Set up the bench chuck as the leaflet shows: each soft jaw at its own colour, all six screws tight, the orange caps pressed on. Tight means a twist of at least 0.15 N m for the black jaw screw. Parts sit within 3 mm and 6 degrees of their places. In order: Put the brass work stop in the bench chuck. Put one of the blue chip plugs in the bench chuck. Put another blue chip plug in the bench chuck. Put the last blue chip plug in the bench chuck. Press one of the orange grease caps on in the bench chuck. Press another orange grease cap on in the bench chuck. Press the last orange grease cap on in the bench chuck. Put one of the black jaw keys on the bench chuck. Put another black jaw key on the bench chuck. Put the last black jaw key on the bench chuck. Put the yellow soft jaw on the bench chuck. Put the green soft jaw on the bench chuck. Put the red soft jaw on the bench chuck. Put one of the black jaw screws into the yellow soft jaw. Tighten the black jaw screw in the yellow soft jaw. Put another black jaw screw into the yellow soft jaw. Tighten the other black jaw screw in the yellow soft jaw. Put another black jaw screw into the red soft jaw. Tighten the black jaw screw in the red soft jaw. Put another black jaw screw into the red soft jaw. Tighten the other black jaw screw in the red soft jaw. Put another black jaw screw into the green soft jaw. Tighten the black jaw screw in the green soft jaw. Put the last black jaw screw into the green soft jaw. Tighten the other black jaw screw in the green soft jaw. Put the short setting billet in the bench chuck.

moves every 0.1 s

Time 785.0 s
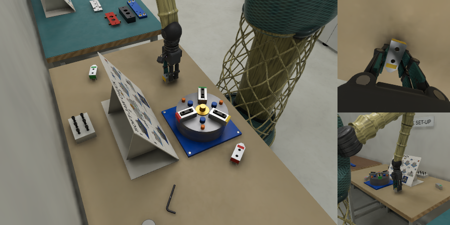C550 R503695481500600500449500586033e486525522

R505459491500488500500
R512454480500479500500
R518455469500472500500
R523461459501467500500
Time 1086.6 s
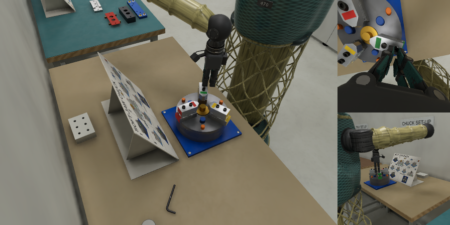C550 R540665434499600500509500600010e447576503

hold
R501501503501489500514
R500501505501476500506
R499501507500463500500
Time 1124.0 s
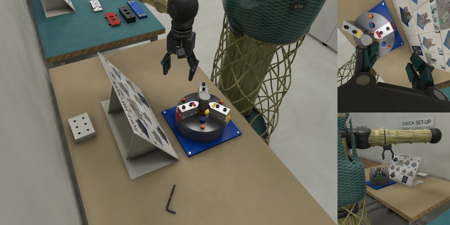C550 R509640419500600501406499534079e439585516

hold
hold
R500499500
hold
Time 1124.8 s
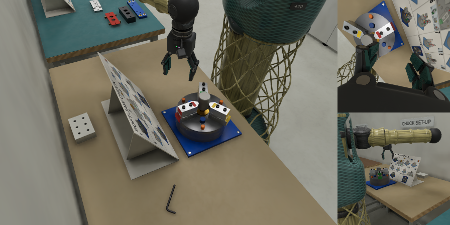C550 R510640419500600501406499534079e439585515

hold
hold
hold
hold
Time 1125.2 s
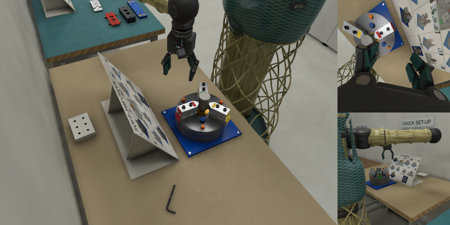C550 R510640419500600501406499534079e439585515

done
